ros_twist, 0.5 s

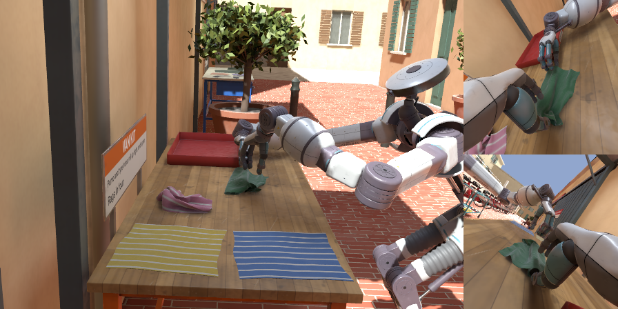R 833 -65 895, 2 61 -79, 3 79 61, 54, tips 21 21 153, 30 95 155, 6 95 154. L 802 149 948, 3 -2 -100, -58 81 -3, 49, tips 21 -23 153, 30 -93 155, 6 -93 155. Base. Camera 881 1900 1459, 0 -97 -26, -100 -2 4

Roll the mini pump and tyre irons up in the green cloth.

right_twist: {linear: {x: 0.001, y: 0.032, z: -0.001}, angular: {x: 0.00, y: 0.00, z: 0.00}}
right_gripper: {position: 0.055}
right_thumb: {thumb_x: 0.000, thumb_y: 0.000, thumb_z: 0.000}
right_index: {index_x: 0.000, index_y: 0.000, index_z: 0.000}
right_middle: {middle_x: 0.000, middle_y: 0.000, middle_z: 0.000}
left_twist: {linear: {x: 0.000, y: 0.000, z: 0.000}, angular: {x: 0.00, y: 0.00, z: 0.00}}
left_gripper: {position: 0.050}
left_thumb: {thumb_x: 0.000, thumb_y: 0.000, thumb_z: 0.000}
left_index: {index_x: 0.000, index_y: 0.000, index_z: 0.000}
left_middle: {middle_x: 0.000, middle_y: 0.000, middle_z: 0.000}
cmd_vel: {linear: {x: 0.000, y: 0.000}, angular: {z: 0.000}}
